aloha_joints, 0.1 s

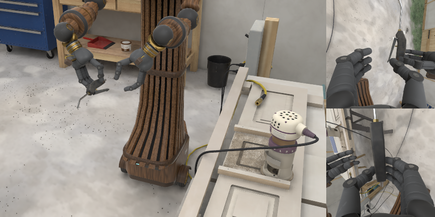R joints 42 -9 44 34 -76 88, 696 11 988, 11 65 -75, 8 -76 -64, 17, tips 0 -18 144, 23 17 146, 0 17 146, -23 17 146. L joints 30 2 69 -144 78 -89, 699 124 1010, 34 -55 -76, -6 -82 57, 42, tips 0 31 145, 23 -29 147, 0 -29 146, -23 -30 146. Torso joints 944. Camera 1917 706 1611, -84 -29 -47, -34 94 3
[0.531, 0.030, 1.202, -2.512, 1.366, -1.545, 0.33, 0.000, 0.031, 0.145, 0.023, -0.029, 0.147, 0.000, -0.029, 0.146, -0.023, -0.030, 0.146, 0.742, -0.153, 0.759, 0.597, -1.335, 1.528, 0.14, 0.000, -0.018, 0.144, 0.023, 0.017, 0.146, 0.000, 0.017, 0.146, -0.023, 0.017, 0.146, 0.944]

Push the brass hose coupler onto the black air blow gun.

[0.457, 0.091, 1.331, -2.536, 1.448, -1.536, 0.33, 0.000, 0.031, 0.145, 0.023, -0.029, 0.147, 0.000, -0.028, 0.147, -0.023, -0.029, 0.147, 0.739, -0.154, 0.765, 0.595, -1.336, 1.529, 0.02, 0.000, 0.015, 0.124, 0.023, -0.002, 0.138, 0.000, -0.004, 0.138, -0.023, -0.004, 0.138, 0.944]
